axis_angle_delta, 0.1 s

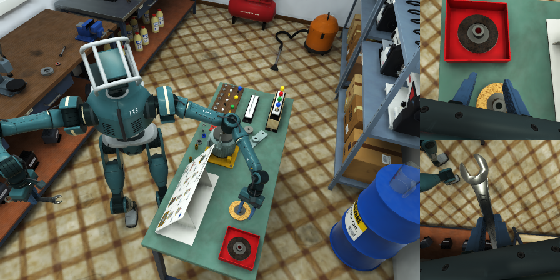R 430 -346 1101, 0 0 -100, 98 -20 0, 17. L 537 507 853, 36 -34 -87, -69 -72 0, 48. Base. Camera 1131 151 2150, -63 17 -76, 21 98 4

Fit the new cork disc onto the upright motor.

right position: 0.0 0.0 0.0; gripper: 0.0
left position: -5.2 2.4 0.1; rotation: -0.03 0.02 -1.00 22.5
base: 0.0 0.0 0.0
